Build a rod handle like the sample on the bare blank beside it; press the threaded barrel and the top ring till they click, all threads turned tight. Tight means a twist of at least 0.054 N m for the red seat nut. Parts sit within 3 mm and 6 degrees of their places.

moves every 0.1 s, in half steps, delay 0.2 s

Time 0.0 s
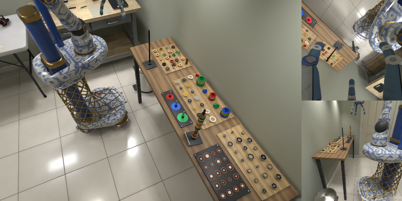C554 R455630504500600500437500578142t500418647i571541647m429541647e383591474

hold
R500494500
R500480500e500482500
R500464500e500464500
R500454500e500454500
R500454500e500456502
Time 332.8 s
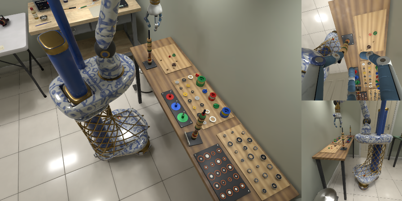C554 R512665522498600499596502473047t500468647i527516647m473515647e472571459

R549594487501468498500
R547594484501470498500
R547594479501470498500
R549594480501470498500
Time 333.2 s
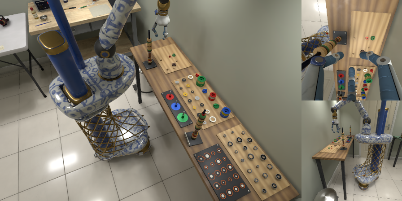C554 R524683521498600499600502497047t500468647i527516647m473515647e489580461

R550592483501472498500e564558499
R551590484501474498500
R550586486503476499500
R547580488502480496500
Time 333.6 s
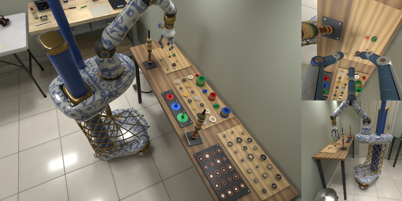C554 R534703517498600499598502518047t500468647i527516647m473515647e503591462

R539568486501488498500
R529556484501494498500
R521542486
R515530490
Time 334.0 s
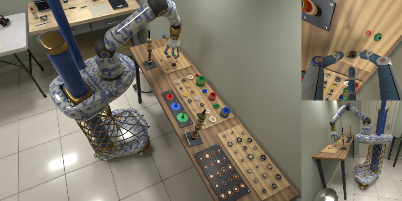C554 R543718515499600499595501531047t500468647i527516647m473515647e513603463

R508520493
R505512496
R501506498
hold
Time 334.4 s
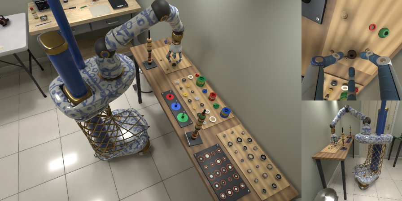C554 R548727512499600500595501533047t500468647i527516647m473515647e516608463

hold
hold
R501514498t500502499i498499499m501499499
R503528499t500506498i494496498m506497498
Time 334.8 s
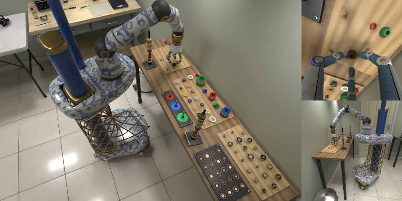C554 R548727512499600500595501533047t500468647i527516647m473515647e516608463

R503534499t500503500i498499500m502499500
R501532498t500502500i498499500m502499500
R500526500t500505499i493496498m507496498e511520501
R500518500t500501500i499499500m501500500
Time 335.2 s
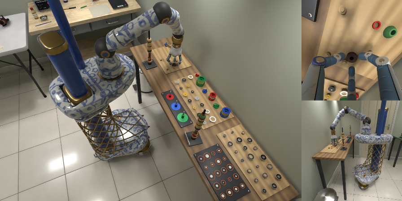C554 R548733512499600500595501533039t500472646i524514646m476514646e518611465

Rt500499501i502501501m499501501
hold
Rm497501501
Rm498501501
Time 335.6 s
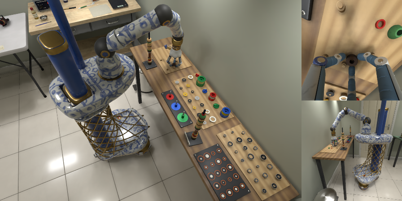C554 R548736512499600500595501533036t500473646i522513646m478513646e519614465

Rt500503500i499499501m501499501
Rt500509500i494496501m506496501
R500498500t500512500i490494500m510494500
Rt500512500i488494500m512494500
Rt500501499i496498498m504498498
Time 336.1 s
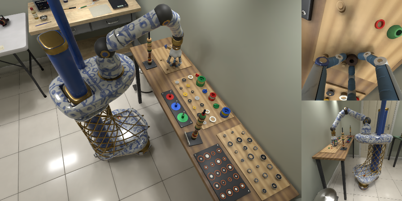C554 R548736512500600500595500533031t500478647i521512647m479512647e519614465

Rt500505496i491495494m509495494
R500504500t500509494i486492491m514492491
Rt500510495i485492492
hold
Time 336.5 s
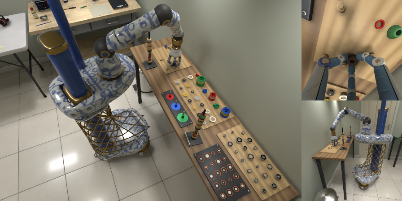C554 R548736512500600500595501533026t500481647i519510647m481510647e519614465

R500498500
R500486500
R500472500
R496456500500502500500
R492446503500504500500
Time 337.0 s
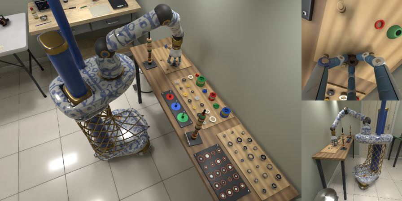C554 R548735512500600500595501533025t500481646i519510647m481510647e519613465

R484432505500508500500
R473422508499512502500
R463412510499516502500
R457408514500520500500e451438490
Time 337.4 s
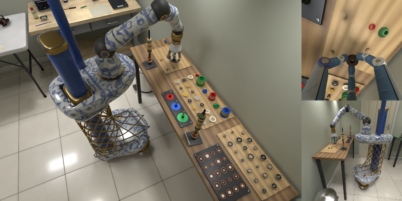C554 R547724512500600500595500530025t500481646i519510647m481510647e515605463

R451408515500524500500e447438490
R451408515499526502500e443442493
R450408517499528502500e439444495
R448408518499530502500
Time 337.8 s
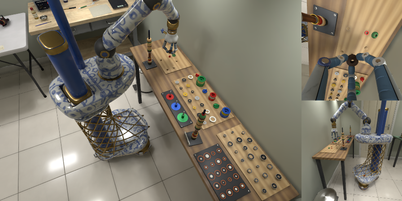C554 R538705515500600500599500516025t500481646i519510647m481510647e504592461

R449408516499532502500
R448410513499530502500
R447410511499528502500
R446410508499528502500
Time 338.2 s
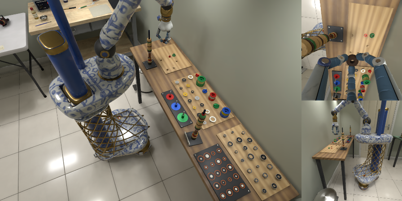C554 R527685518500600500600500494025t500481646i519510647m481510647e490580460

R443410506499526502500
R442412503499524502500
R444418500499522502500
R448426495499520502500
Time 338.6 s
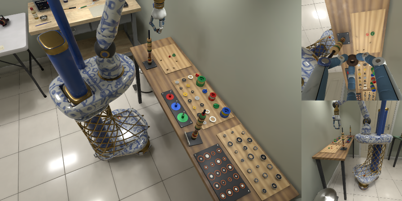C554 R515666520500600500597500475025t500481646i519510647m481510647e473571459

R454446489499516502500
R463470485499514502500
R481496485
R496514487
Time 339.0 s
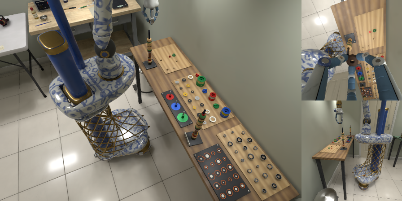C554 R504651519500600500592500461025t500481646i519510647m481510647e457567457

R501518489
R502512492
Ri485494493
hold
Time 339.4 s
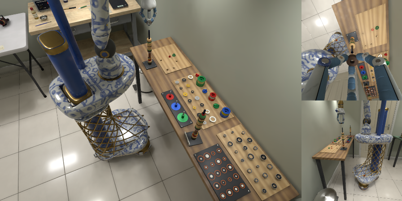C554 R501652516499600499591500458025t500481646i519510647m481510647e453566456

hold
R499518502
R499534502
R499540502
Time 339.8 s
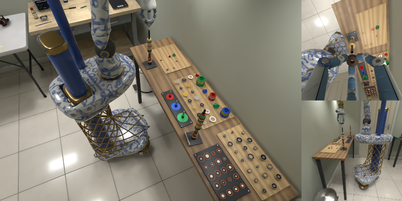C554 R502653516499600499591500458025t500481646i519511647m481510647e453566456

R500536500
R500526500
R500518500
R500512500
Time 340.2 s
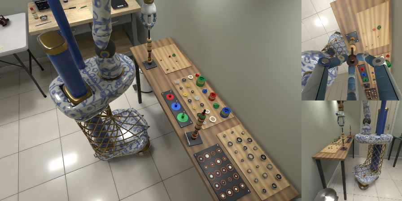C554 R501661516499600499591500458025t500481646i519511647m481510647e457567457

R500510500
R500506500
hold
hold
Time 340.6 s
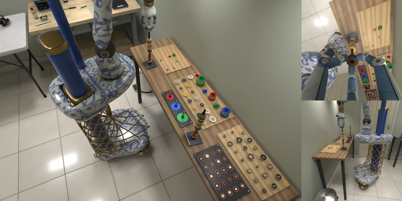C554 R501664516499600499591500458025t500481646i519511647m481510647e458567457

hold
R500510500
R500524500
R500536500e525504500
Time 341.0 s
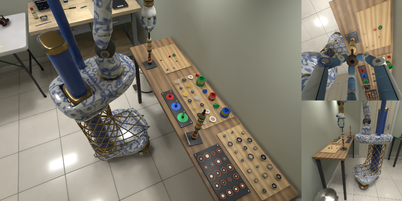C554 R501665516499600499591500458025t500481646i519511647m481510647e459567457

R500542500e530506500
R500546500e530508502
R500544500i486492493m515494493e529508506
R498536499e522506505
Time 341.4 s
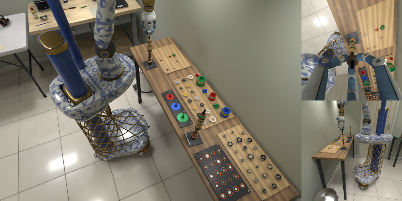C554 R501671516499600499591500458025t500481646i518511647m481510647e463568458

R498524499
R500512500
hold
hold
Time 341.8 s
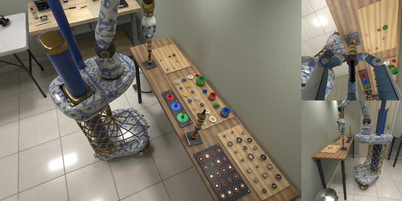C554 R501679516499600499591500458025t500481646i519510647m481511646e469570459

hold
Rt500506497i489495495m511495495
Rt500492503i504504503m496503503
Rt500467507i524515506m475515506
Rt500447503i539523503m461523503
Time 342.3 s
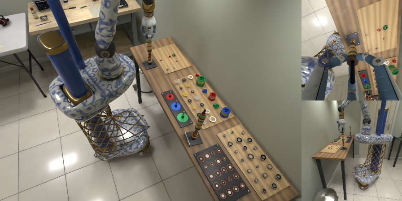C554 R501680516499600499591500458026t500481646i519510647m481511647e469570459

Rt500453498i538522499m461522499
Rt500469495i530517495m470517495
Rt500485496i519511495m481510495
hold
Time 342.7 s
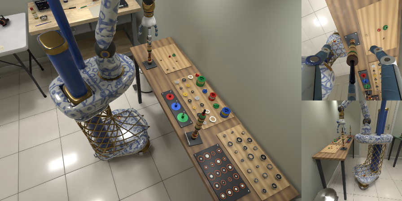C554 R501680516499600499591500458109t500433651i552530652m448531652e469570459

Rt500497498
hold
R500492500t500508500i496497500m504498500
R500480500t500514500i490494500m510495500
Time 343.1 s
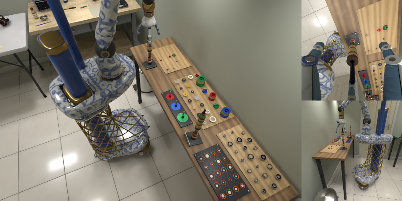C554 R501680516499600499591500458142t500418647i571541647m429541647e469570459

R500464500m510495500
R500448500t500508499i492495499m509495499
R507442504t500505500i491495499m509495499
R521442511t500504500i491495499m509494499
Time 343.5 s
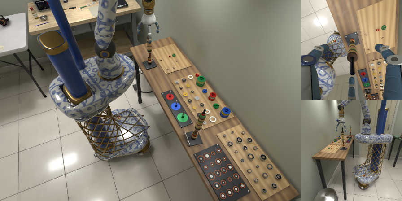C554 R501674516499600499591500458124t500432647i561535647m439535647e466569458

R543468522t500505500i490494500m510494500
R563512535t500506500i489494500m511493500
R574548543t500507500i489494500m511494500
R573566542t500508500i489494500m511494499
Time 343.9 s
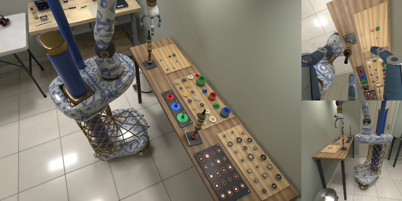C554 R507665519499600499591500458102t500438647i550529646m451528646e465569458

R564576538t500508500i489494495m511494494e592552532
R558584535t500508500i490494491m510494491
R554588535t500508500i489494487m511493488
R551588536t500510497i490494491m510494492
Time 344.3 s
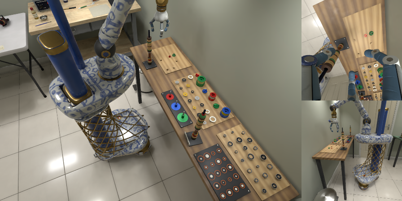C554 R522679528499600499591501458074t500448647i536521644m465520643e486578464

R549588535t500512492i491494495m509495495
R550590533t500512489i497498498m502499498
R552590534t500512489i496498499m503498499
R554588535t500510494e546578538
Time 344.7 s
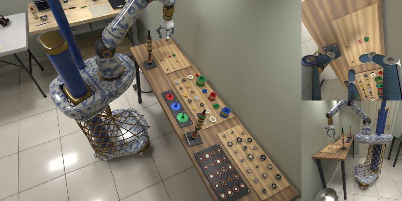C554 R533698535498600499591501458046t500461641i524514633m477513633e500591473

R553584532t500508497e541580533
R551580527t500501502e534578529
R543572518t500497502i495497498m505497498
R532564503t500498499i500500501m501500500
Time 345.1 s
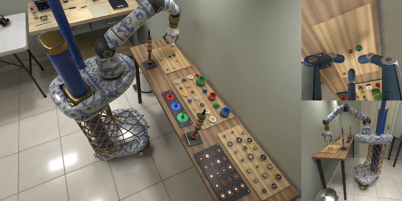C554 R544716542498600499591501458035t500473633i521512632m478512632e510608482

R520552492t500504498i501500501
R507538486i502501501m498501501
R502526488
R500514491
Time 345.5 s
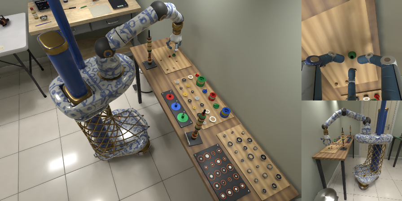C554 R550728542499600499591501458033t500473633i521512633m480512632e514620486

R501508494
hold
hold
hold
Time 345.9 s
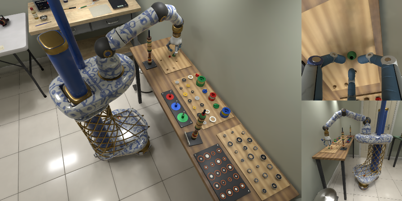C554 R551731541499600499591500458033t500475633i521512633m479512632e515621485

R500514500
R499530497
R499536497
R500534500
R500526500
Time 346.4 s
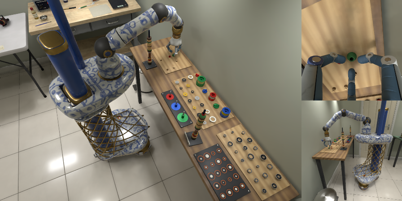C554 R551734540499600499591500458033t500475633i521512633m479512632e515623486

R500520500
R500508500
hold
hold
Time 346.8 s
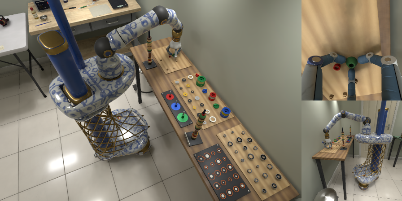C554 R551740540499600499591500458032t500475633i521512633m479512632e516627487

R498500499t500505500i496498500m504498500
R500496500
Rm504498500
Rt500503500i496498500m504498500
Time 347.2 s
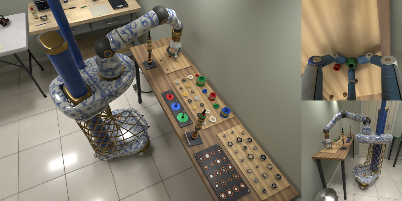C554 R551740540499600499591500458028t500478633i519511632m481511632e516627487

Rt500503500i496498500m504498500
Rt500499500i500499500m501500500
Rt500501498i497498498m503498498
Rt500503497i494497496m506497496
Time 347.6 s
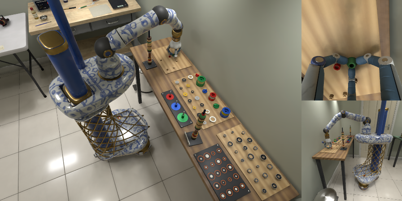C554 R551739540499600499591500458023t500481633i517510633m483510633e516627487

R498498499t500504497i494497496
R498486499m506497496
R500472500
R496456498e497472485
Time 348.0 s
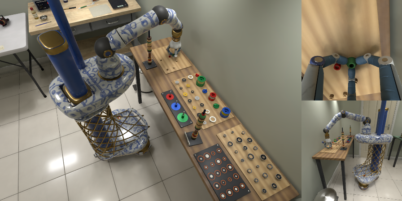C554 R550739540499600499591500458023t500480632i517509632m483509633e516627487

R490444497
R481430492
R470420489
R459414483
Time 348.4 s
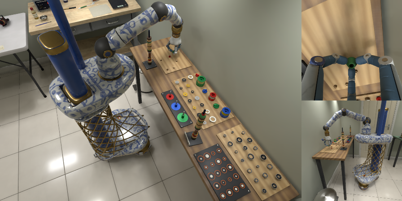C554 R549729540500600500591500458023t500480632i517509632m483509633e515621484

R450410479
R445410476e461422462
R442410477
R445410476
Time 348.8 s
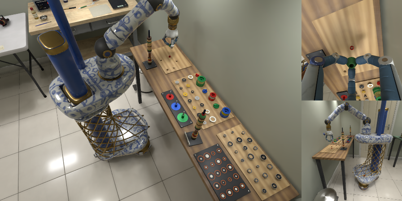C554 R540711536500600500591500458023t500480632i517509632m483509633e508604479

R443412475
R445410476
R445410476
R447410477e437448460
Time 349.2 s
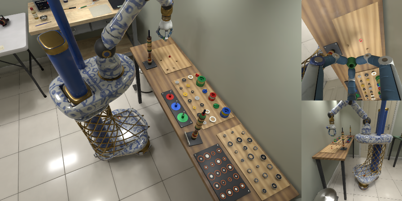C554 R530694532500600500591500458023t500480632i517509632m483509633e497588471

R444410478
R444408478
R446410478
R448414479
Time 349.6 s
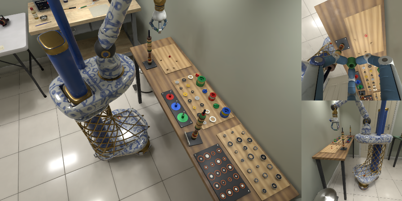C554 R517673526500600500591500458023t500480632i517509632m483509633e483576463

R451424477
R455444474
R465466473
R481494476
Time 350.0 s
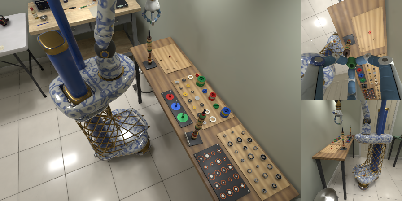C554 R506656521500600500591500458023t500480632i517509632m483509633e464569458

R496514482
R502518488
R501512494t500503499m506496496
R499506497
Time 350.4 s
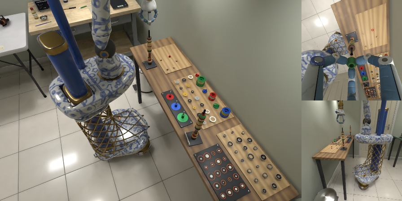C554 R502655517500600499591500458023t500480632i517509632m483509633e455567456

hold
hold
hold
R501516498
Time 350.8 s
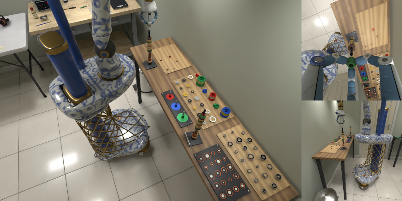C554 R502657516499600499591500458023t500480633i517509632m483509633e455567456

R501534498
R501540498
R500536500
R500526500
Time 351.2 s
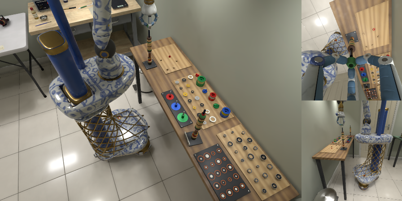C554 R502662516499600499591500458023t500480633i517509632m483509633e457567457

R500518500
R500514500
R500512500
hold
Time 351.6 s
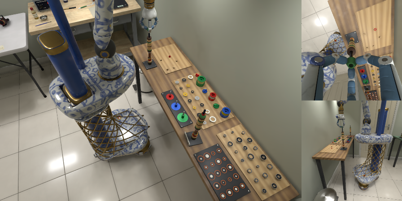C554 R502667516499600499591500458023t500480633i517509632m483509633e460568457

hold
hold
R500514500
R500528500
